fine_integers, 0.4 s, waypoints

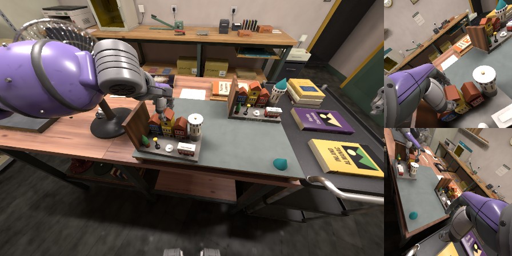R 329 -430 282, 0 0 -100, 88 48 0, 46, tips 15 16 124, 23 78 126, 7 77 125, -10 40 66. L 466 87 174, 3 -1 -100, -98 20 -3, 34, tips 15 -22 124, 24 -70 125, 6 -71 125, -10 -42 56. Base. Head 0 49. Camera 140 0 466, 66 0 -75, 0 -100 0
32933,-43006,28163,15980,27040,42,4648,1506,1604,12431,2336,7757,12555,654,7746,12511,-1033,3998,6583,46558,8701,17389,-19707,24207,-364,3366,1527,-2185,12433,2407,-7031,12544,574,-7072,12498,-1015,-4242,5610,0,0,0,-15,8487

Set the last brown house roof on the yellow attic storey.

32938,-43003,28159,15982,27040,40,4658,1505,1605,12406,2334,7762,12553,648,7798,12509,-1047,4007,6539,46575,8662,15891,-19715,24204,-365,1871,1922,-5856,11111,2156,-5023,11938,516,-5309,11859,-1013,-4246,5602,-1,-1,0,-23,8485
